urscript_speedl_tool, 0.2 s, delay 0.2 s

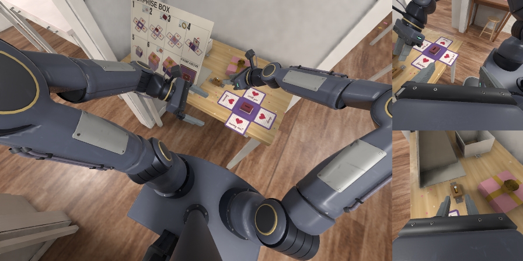R 151 523 506, -52 65 56, 73 -1 68, 35. L 22 440 290, 84 53 -13, -15 0 -99, 110. Base. Camera 592, 0 91 42, 100 0 0

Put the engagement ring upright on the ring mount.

speedl(in_tool([0.025, 0.008, 0.020, 0.27, 0.01, -0.21]), a=5) # right
rq_move(173) # right
speedl(in_tool([0.000, 0.000, 0.000, 0.00, 0.00, 0.00]), a=5) # left
rq_move(0) # left
set_base([0.000, 0.000, 0.00])
